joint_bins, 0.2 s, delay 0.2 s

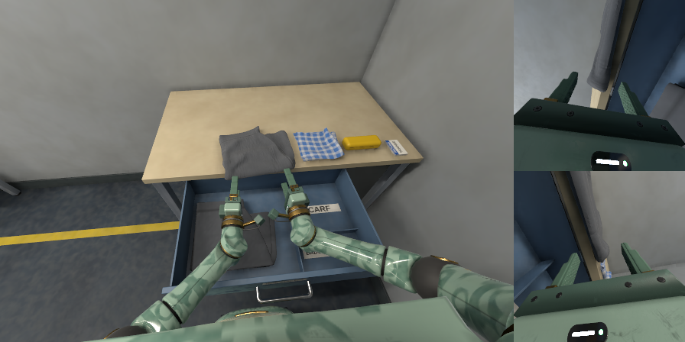R joints 25 27 -67 79 -64 -61 49, 531 -152 821, 100 9 0, 0 0 100, 76. L joints 12 0 -43 69 -95 -45 38, 519 27 818, 100 -10 -1, 0 2 -100, 75. Torso joints 358. Base. Head -6 52. Camera 134 -8 1388, 62 -6 -78, -10 -100 0

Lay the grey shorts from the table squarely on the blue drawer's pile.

131 126 128 124 128 130 128 153 134 127 127 118 125 125 137 153 128 128 128 128 128 128
